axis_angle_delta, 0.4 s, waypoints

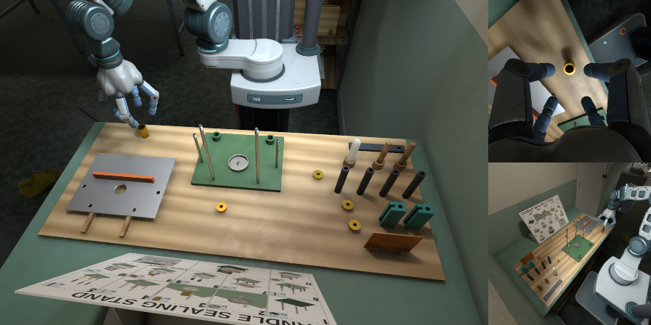R 334 -352 966, 0 1 -100, -19 98 1, 70, tips 0 -45 157, 45 0 157, 0 44 157, -44 0 157. Base. Camera 927 31 1500, -61 -9 -78, -7 100 -6

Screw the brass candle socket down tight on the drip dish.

position: 0.2 -1.1 -2.3; rotation: -0.81 -0.08 0.58 0.9; gripper: 7.0; thumb: 0.0 0.0 0.0; index: 0.1 0.0 0.0; middle: 0.0 0.0 0.0; ring: 0.0 0.0 0.0
base: 0.0 0.0 0.0
